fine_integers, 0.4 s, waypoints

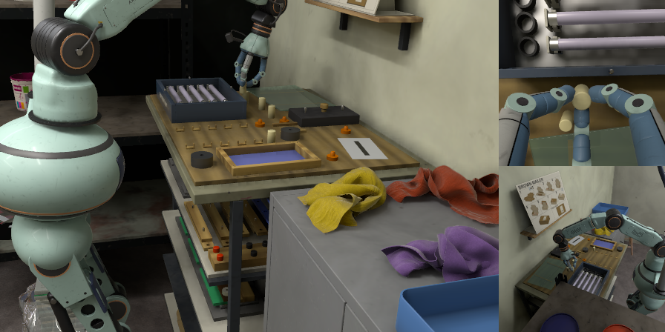R 508 277 97, -30 1 -95, 51 85 -15, 16, tips 0 -17 146, 14 9 147, -13 7 146. Base. Camera -3 -1356 495, 29 88 -37, 95 -30 3
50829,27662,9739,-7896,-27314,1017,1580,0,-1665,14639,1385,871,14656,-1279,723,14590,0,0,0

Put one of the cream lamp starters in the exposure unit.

44815,23002,11978,-10923,-26778,556,64,0,-465,14038,-115,-229,13756,121,-77,13790,0,1,-1
